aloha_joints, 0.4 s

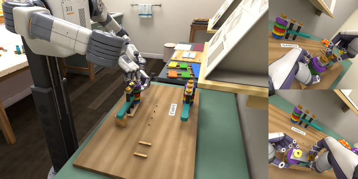R joints 78 7 -106 123 42 -106 129, 372 32 160, 0 1 -100, 98 -21 0, 15, tips 10 29 123, 24 59 126, 5 59 125, -9 40 60, -21 39 55. L joints 5 56 -49 110 140 -19 -28, 370 89 103, -23 -91 -34, -97 24 0, 31, tips 15 -16 124, 15 -78 125, 6 -45 63, -10 -43 56, -22 -42 51. Torso joints 799. Base. Camera 687 -747 567, -32 83 -46, 93 36 -1
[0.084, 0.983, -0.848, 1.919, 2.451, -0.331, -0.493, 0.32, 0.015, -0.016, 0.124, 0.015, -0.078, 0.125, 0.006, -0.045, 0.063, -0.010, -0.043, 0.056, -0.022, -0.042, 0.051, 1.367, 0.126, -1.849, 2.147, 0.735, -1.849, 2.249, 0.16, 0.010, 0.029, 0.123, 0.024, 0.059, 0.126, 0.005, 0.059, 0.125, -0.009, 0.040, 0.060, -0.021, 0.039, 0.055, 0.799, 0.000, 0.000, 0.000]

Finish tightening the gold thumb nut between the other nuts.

[0.085, 0.984, -0.849, 1.918, 2.450, -0.330, -0.492, 0.16, 0.015, -0.039, 0.119, 0.017, -0.057, 0.121, 0.006, -0.045, 0.062, -0.010, -0.043, 0.056, -0.021, -0.042, 0.051, 1.362, 0.110, -1.840, 2.130, 0.765, -1.884, 2.290, 0.00, 0.021, 0.058, 0.112, 0.021, 0.043, 0.119, 0.005, 0.045, 0.118, -0.009, 0.041, 0.057, -0.021, 0.040, 0.052, 0.798, 0.000, 0.000, 0.000]
